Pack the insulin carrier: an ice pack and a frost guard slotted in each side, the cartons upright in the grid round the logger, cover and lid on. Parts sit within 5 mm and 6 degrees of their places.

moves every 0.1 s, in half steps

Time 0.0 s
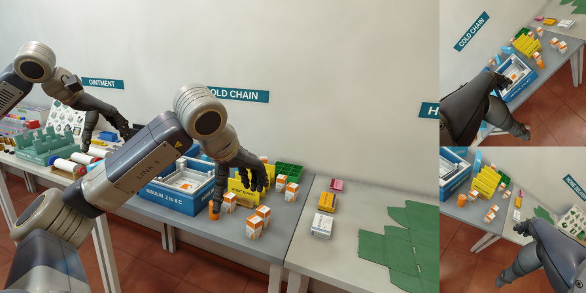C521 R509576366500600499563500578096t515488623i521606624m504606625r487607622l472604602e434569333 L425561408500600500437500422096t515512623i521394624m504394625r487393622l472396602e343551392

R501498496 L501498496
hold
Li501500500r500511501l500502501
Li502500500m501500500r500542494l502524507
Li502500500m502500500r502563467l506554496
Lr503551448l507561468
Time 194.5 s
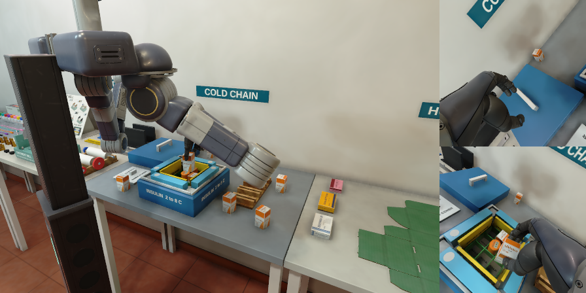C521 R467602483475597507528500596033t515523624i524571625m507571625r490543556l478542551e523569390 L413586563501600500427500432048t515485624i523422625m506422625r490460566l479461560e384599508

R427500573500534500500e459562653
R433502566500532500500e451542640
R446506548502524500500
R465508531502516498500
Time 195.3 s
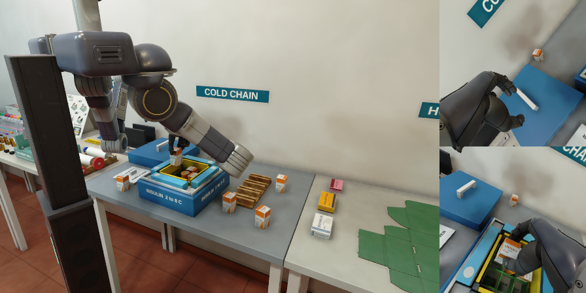C521 R454603498478597513549500587033t515523624i524571625m507571625r490543556l478542551e511580423 L413586563501600500427500432048t515485624i523422625m506422625r490460566l479461560e384599508

hold
hold
hold
Rt502512498m499495499
hold
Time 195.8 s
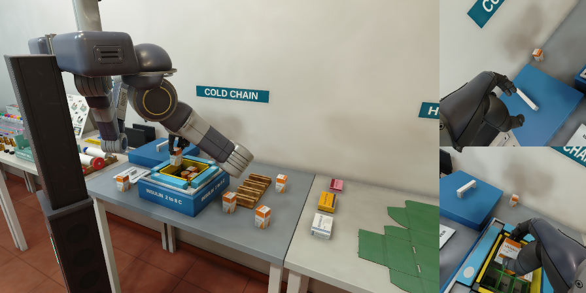C521 R453603498478597513549500587033t515523624i524571625m506571625r490543556l478542551e511580423 L413586563501600500427500432048t515485624i523422625m506422625r490460566l479461560e384599508

hold
R499508496501500496500
R495520493501500492500
R493534493502500486500
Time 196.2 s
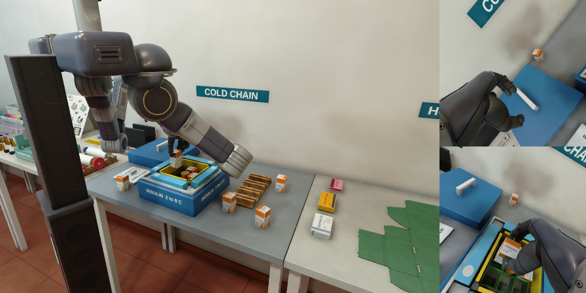C521 R453607497482597513549497587033t516523624i524571625m506571625r490543556l478542551e511581423 L413586563501600500427500432048t515485624i523422625m506422625r490460566l479461560e384599508

R491546492503500482500e491506507
R491546492505500483500e491504507
R493540495505500485500e493504503
R497528495e494504501
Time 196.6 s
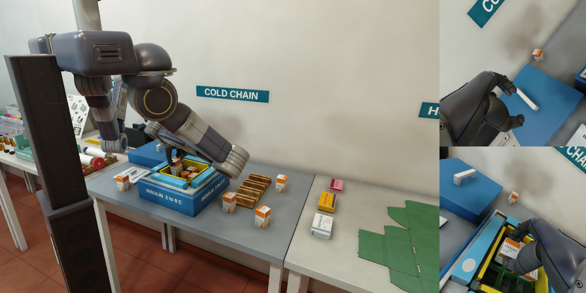C521 R452616496494599516548489587033t516523624i524571625m506571625r490543556l478542551e509582424 L413586563501600500427500432048t515485624i523422625m506422625r490460566l479461560e384599508

R499516496
R494508497t500511498
R490504496
R494504497500500502500
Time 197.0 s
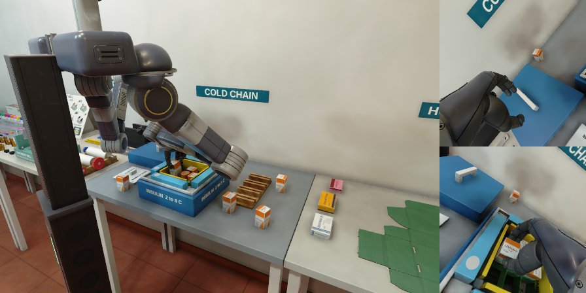C521 R451618496494599516548489587033t515523624i524571625m506571625r490543556l478542551e508583424 L413586563501600500427500432048t515485624i523422625m506422625r490460566l479461560e384599508

R502506498499500508500
R516512501495500519500
R524520502491500529500
R518528501494500521500
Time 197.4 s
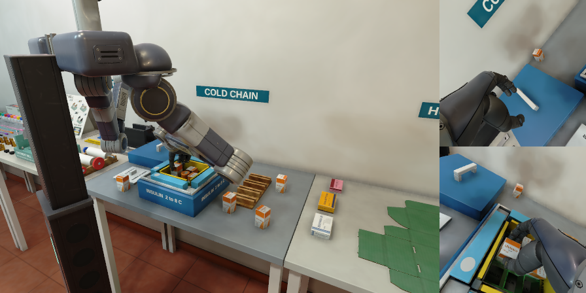C521 R454622497479597512549500587033t515523624i524571625m506571625r490543556l478542551e510583417 L413586563501600500427500432048t515485624i523422625m506422625r490460566l479461560e384599508

R508532499e505500481
R500528498e501500494
R498518498
R498508498
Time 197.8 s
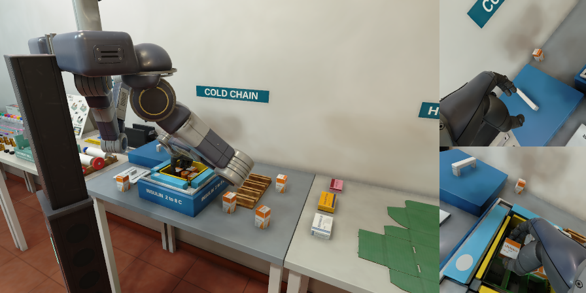C521 R454627497478597511549501587033t515523624i524571625m506571625r490543556l478542551e511583414 L413586563501600500427500432048t515485624i523422625m506422625r490460566l479461560e384599508

R500502498
hold
hold
R498500498t500506499i500497499m500497499
R498502498t500501500i500499500m500499500
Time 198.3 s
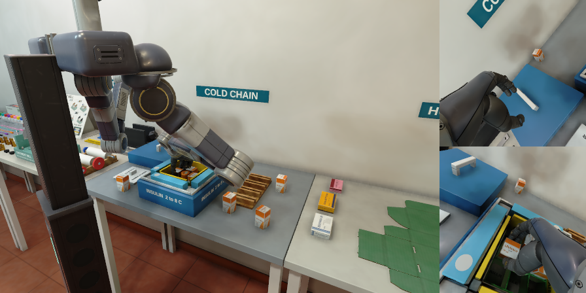C521 R454628497478597512549501587034t515522624i524571625m506571626r490543556l478542551e511583414 L413586563501600500427500432048t515485624i523422625m506422625r490460566l479461560e384599508

Rt500499500i500502500m500502500
R500498498t500497500i500503500m500503500
R501484496t500496500i500504500m500504500
R501464496t500494500i500505500m500505500r500499502l500499501
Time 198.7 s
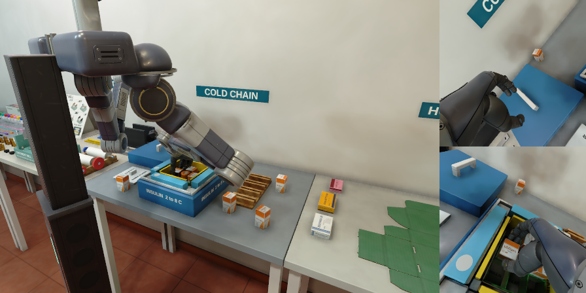C521 R454626497478597512549501587041t515519625i524575625m506575626r490543556l478542551e511583414 L413586563501600500427500432048t515485624i523422625m506422625r490460566l479461560e384599508

R502440498t500496500r500500504l501497503e510486516
R512428498r500499505l501498505e515478519
R547444496498500498500r500497505e530472491
R582472493497500495500r500497504l500500502e541466462
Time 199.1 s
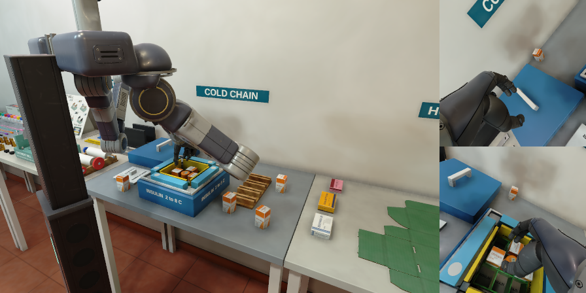C521 R461613497479597511549501587047t515516625i524578625m506578626r490541562l479539556e514579416 L413586563501600500427500432048t515485624i523422625m506422625r490460566l479461560e384599508

R600488494497500493500r500498503l500500502e544462444
R605496493497498493500r500500502e536460441
R603500492497498493500r500500502e532460442
R600500494499500494500l500500502e527460448
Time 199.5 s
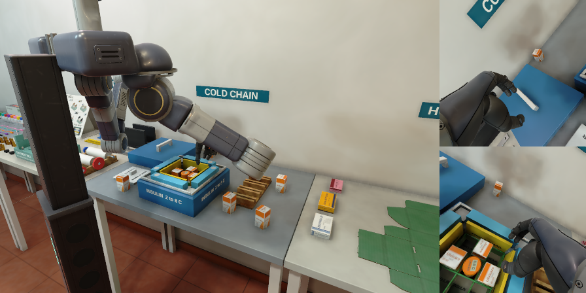C521 R484613495483598508549501587047t515516625i524578625m506578626r490540565l478539557e523571403 L413586563501600500427500432048t515485624i523422625m506422625r490460566l479461560e384599508

R600498494497500493500r500500502
R602498494497500493500
R602500494497500495500l501500501
R600500494497498495500t500499500i500501500m500501500
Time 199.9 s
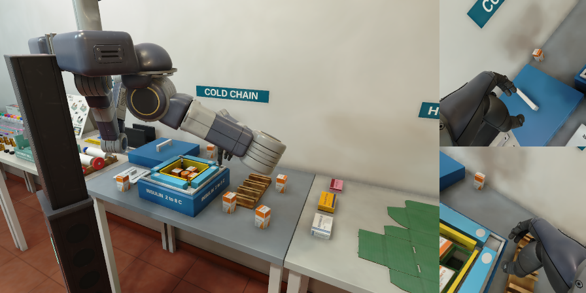C521 R507613494487599506548501588047t515516625i524578625m506578626r490540566l479539559e527562394 L413586563501600500427500432048t515485624i523422625m506422625r490460566l479461560e384599508

R600498494499498494500e514462478
R602498494499500494500
R602498494497500493500
R600498494497500493500
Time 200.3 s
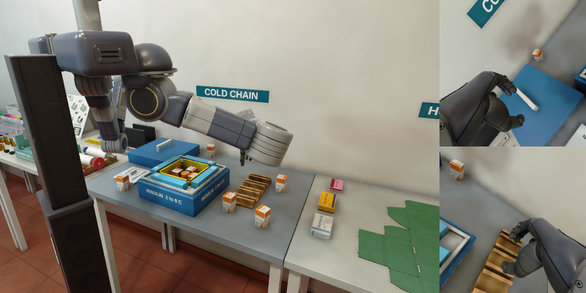C521 R530613493492600503548501588049t515515625i524579625m506579626r490540566l479539559e529555390 L413586563501600500427500432048t515485624i523422625m506422625r490460566l479461560e384599508

R600498494497500493500
R600500494497498493500e509476508
R600502496497498491500e508480513
R598508496e505492517
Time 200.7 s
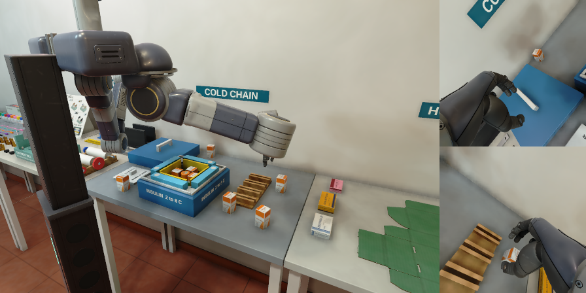C521 R553613492496600501547501588049t515515625i524579625m506579626r490540566l479539559e531550391 L413586563501600500427500432048t515485624i523422625m506422625r490460566l479461560e384599508

R590518494499500494500
R578526494497500493500
R545532497
R514532498
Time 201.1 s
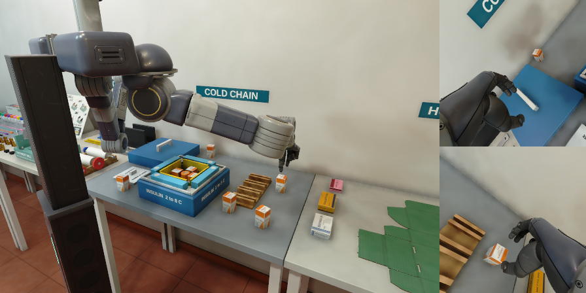C521 R567620492499600499547501588049t515515625i524579625m506579626r490540566l479539559e531552395 L413586563501600500427500432048t515485624i523422625m506422625r490460566l479461560e384599508

R500520498
hold
hold
hold
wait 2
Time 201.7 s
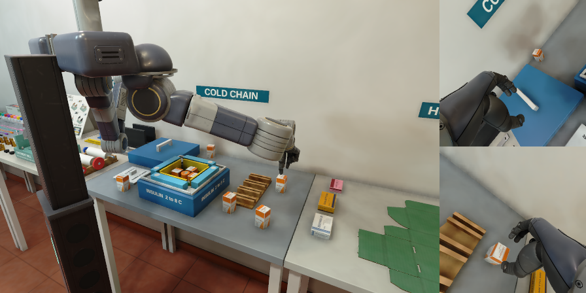C521 R567622491499600500547501588049t515515625i524579625m506579626r490540566l479539559e531554396 L413586563501600500427500432048t515485624i523422625m506422625r490460566l479461560e384599508

hold
R498496500
hold
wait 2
R496512497
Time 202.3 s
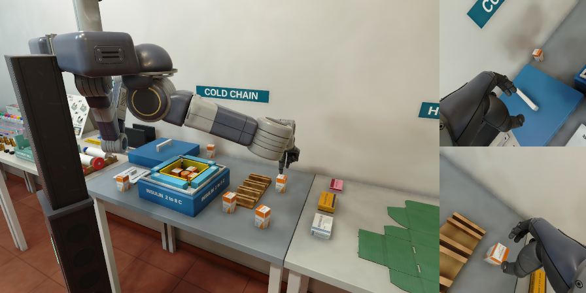C521 R567621492499600500547501588049t515515625i524579625m506579626r490540566l479539559e531554396 L413586563501600500427500432048t515485624i523422625m506422625r490460566l479461560e384599508

R496526497502500498500
R496536499e495516507
R496542497t500503500i500497500m500496500e494514509
R498538500t501505499i500498500m500497499r500500499
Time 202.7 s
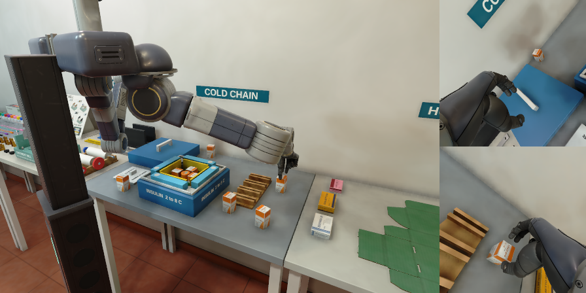C521 R567629491500600500547500588048t515515625i524578625m506578626r490540566l479539559e529557397 L413586563501600500427500432048t515485624i523422625m506422625r490460566l479461560e384599508

R498528500t500503500i500497500m500497500
R498514498t500504500m500498500
Rt500499500i499500500m501500500
Rt500499500i500499500
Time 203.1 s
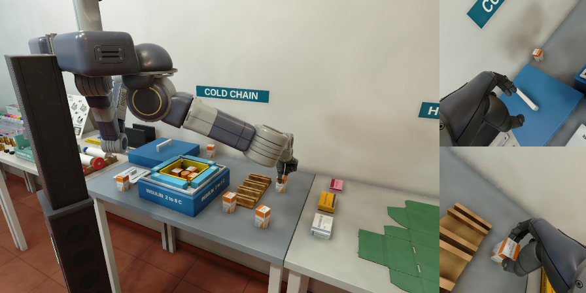C521 R567633492500600501547500588041t515519624i523576625m506575625r490540566l479539559e529559398 L413586563501600500427500432048t515485624i523422625m506422625r490460566l479461560e384599508

Rt500503500i500496500m500496500
Ri500495500
Rt500505500i500495500m500495500
Rt500499500i500495500m500495500
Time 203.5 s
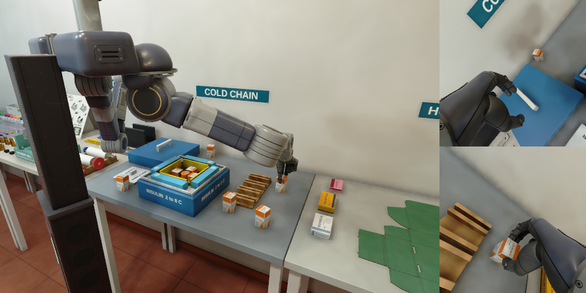C521 R567633492500600501547500588036t515521625i524571625m507572626r490540566l479539559e529559398 L413586563501600500427500432048t515485624i523422625m506422625r490460566l479461560e384599508

Rt500503500i500499500m500499500
Rt500508499i500498500m500498499r500501499l500500499
Rt501514497i499497499m500497498r500500497l500500497
Ri499496499m500495498l501500497
Rt501512497i499493498m499493498r500500497
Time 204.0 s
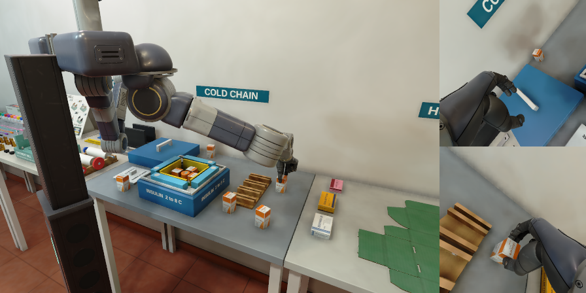C521 R567633492500600501547500588033t515523624i523572626m507572625r490540563l479539557e529559398 L413586563501600500427500432048t515485624i523422625m506422625r490460566l479461560e384599508

Rt501511498m499492498r500500497l501501498
Rl500500498
Rr500500497l500500498
Ri500494499m500494498r500500497l500500498
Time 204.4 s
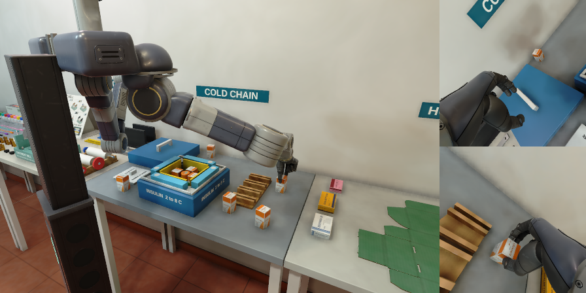C521 R567633492500600501547500588033t515522624i523570625m506570625r490540560l479539554e529559398 L413586563501600500427500432048t515485624i523422625m506422625r490460566l479461560e384599508

R498496498
R498482498r500501498l500501498
R496462499500498500500
R490436498500496500500
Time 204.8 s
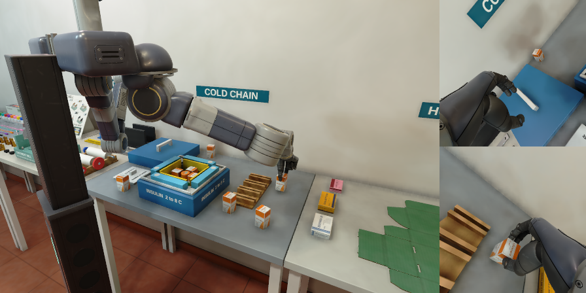C521 R566629492500600500546500589033t515522624i524570625m506570625r491540558l479540552e529558397 L413586563501600500427500432048t515485624i523422625m506422625r490460566l479461560e384599508

R482414497500494500500t501513498r499501499l500501499e513458482
R468406495500488500500e514452478
R452410494500480500500e510456475
R432424493500472500500r500502499
